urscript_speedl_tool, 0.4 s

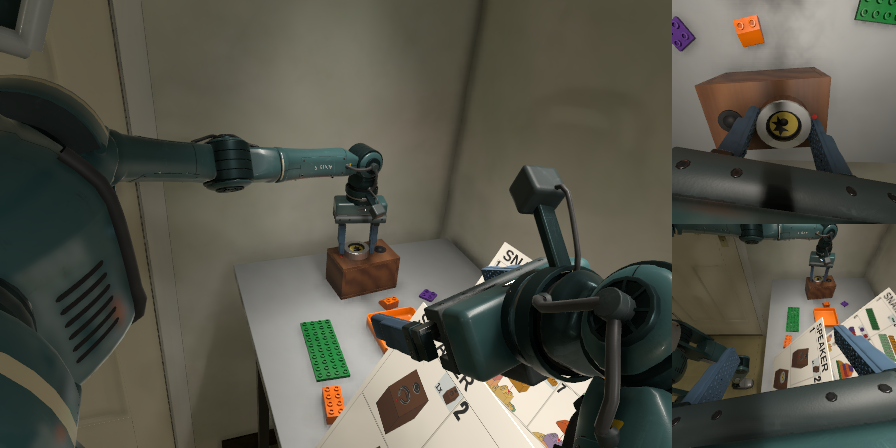R 109 261 350, -30 52 80, 88 -17 44, 110. L 78 568 950, 0 100 -1, -99 0 -13, 57. Base. Camera 672, 3 47 88, 100 -6 0

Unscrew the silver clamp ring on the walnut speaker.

speedl(in_tool([0.000, 0.000, 0.000, 0.00, 0.00, 0.00]), a=5) # right
rq_move(0) # right
speedl(in_tool([-0.001, 0.001, -0.006, -0.01, 0.02, -2.08]), a=5) # left
rq_move(144) # left
set_base([0.000, 0.000, 0.000])
